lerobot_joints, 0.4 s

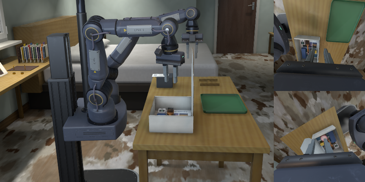R joints 12 3 -1 81 -13 90 -74, 391 -376 279, 4 11 -99, -86 51 2, 30. L joints -29 46 -2 39 -9 102 -72, 544 13 297, -2 -14 -99, 99 -15 0, 30. Torso joints 379. Base. Camera 256 -1703 643, -1 96 -30, 100 0 -4
{"right_j1.pos": 12.4, "right_j2.pos": 3.1, "right_j3.pos": -1.0, "right_j4.pos": 81.0, "right_j5.pos": -13.0, "right_j6.pos": 90.3, "right_j7.pos": -73.6, "right_grip.pos": 27, "left_j1.pos": -29.3, "left_j2.pos": 45.9, "left_j3.pos": -2.5, "left_j4.pos": 38.6, "left_j5.pos": -8.6, "left_j6.pos": 102.1, "left_j7.pos": -72.0, "left_grip.pos": 27, "t1.pos": 379.2, "forward.pos": 0.0, "left.pos": 0.0, "turn_left.pos": 0.0}

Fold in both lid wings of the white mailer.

{"right_j1.pos": 12.3, "right_j2.pos": 9.5, "right_j3.pos": 0.4, "right_j4.pos": 70.3, "right_j5.pos": -12.1, "right_j6.pos": 95.7, "right_j7.pos": -90.2, "right_grip.pos": 27, "left_j1.pos": -29.3, "left_j2.pos": 46.0, "left_j3.pos": -2.5, "left_j4.pos": 38.5, "left_j5.pos": -8.6, "left_j6.pos": 102.2, "left_j7.pos": -72.0, "left_grip.pos": 27, "t1.pos": 379.2, "forward.pos": 0.0, "left.pos": 0.1, "turn_left.pos": 0.0}
